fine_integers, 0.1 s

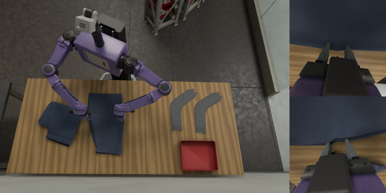R 491 78 821, 0 0 -100, 78 63 0, 46. L 377 322 827, 0 0 -100, -91 -41 0, 49. Base. Camera 622 578 2274, -31 -11 -94, -44 90 4
49077,7820,82062,-13572,-28300,-56,4643,37709,32230,82652,26325,-17091,-43,4919,0,0,0

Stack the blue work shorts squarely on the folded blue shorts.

48753,8077,81847,-13567,-28305,-56,4643,37718,32244,82034,26330,-17094,-27,4620,17,0,4
